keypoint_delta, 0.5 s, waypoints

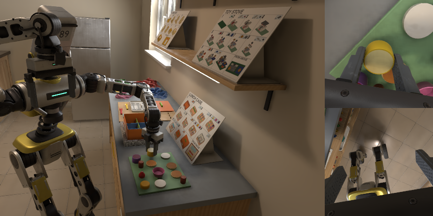R -310 245 638, 0 100 0, -57 0 -82, 110. L -12 647 1002, 0 100 0, 76 0 -65, 43. Base. Camera 697, 3 37 93, 100 -7 0

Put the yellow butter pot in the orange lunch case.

R500500500 L472416638499500507499499493 B500500500
